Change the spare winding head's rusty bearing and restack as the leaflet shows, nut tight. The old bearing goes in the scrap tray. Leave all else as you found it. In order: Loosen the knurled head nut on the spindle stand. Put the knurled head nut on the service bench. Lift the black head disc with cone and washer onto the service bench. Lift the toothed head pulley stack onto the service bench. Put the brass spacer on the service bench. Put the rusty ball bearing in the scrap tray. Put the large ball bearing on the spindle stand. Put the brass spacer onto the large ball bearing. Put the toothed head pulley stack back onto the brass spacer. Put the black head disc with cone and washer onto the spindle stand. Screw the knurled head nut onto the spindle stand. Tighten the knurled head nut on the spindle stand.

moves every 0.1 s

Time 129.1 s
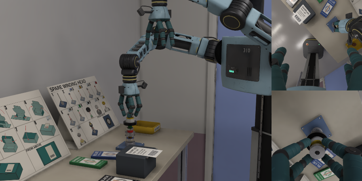C510 R492591613500600500569500428021t518481631i519518631m481519631r481482631e527513677 L521516586500600500457500590112t519566631i519434631m481434631r481566631e588490562

R501499499500421500500t500501500m500501500
R501500499500422500500m500498500
R501500500500422500500i500499500m500497500
R502499500500422500500e499505500
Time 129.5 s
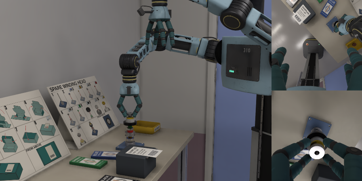C510 R492591613501600500600499507022t518482631i519519631m481520631r481481631e527515678 L521516586500600500457500590112t519566631i519434631m481434631r481566631e588490562

R502499500500421501500
R502499499500421501500
R502499499500422500500
R502499500500422500500
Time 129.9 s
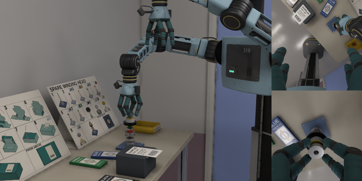C510 R492591613500600500558500581021t518482631i519519631m481519631r481481631e527517678 L521515586500600500457500590112t519566631i519434631m481434631r481566631e588490562

R501500500500422500500e499505500
R501499500499421500500
R501499500500421500500
R502499500500422500500
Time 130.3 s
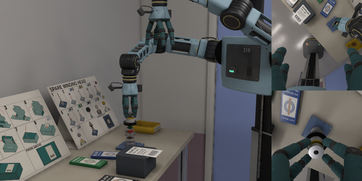C510 R492591613500600500475500597021t518482631i519519631m481519631r481481631e527518679 L521516586500600500457500590112t519566631i519434631m481434631r481566631e588490562

R502499499500422500500
R502499499500422500500e499503498
R501500500500421500500
R501500500500421500500
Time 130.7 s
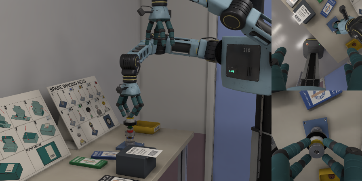C510 R492591613500600500410500543021t518482631i519519631m481519631r481481631e526519679 L521516586500600500457500590112t519566631i519434631m481434631r481566631e588490562

R501499500500422500500
R502499500500422500500
R502499500500422500500e499503498
R502500500500425500500
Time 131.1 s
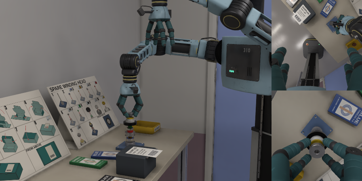C510 R492591613500600500409500458021t518482631i519519631m481519631r481481631e526521680 L521516586500600500457500590112t519566631i519434631m481434631r481566631e588490562

R501499499500446500500
R501499499500469500500
hold
hold
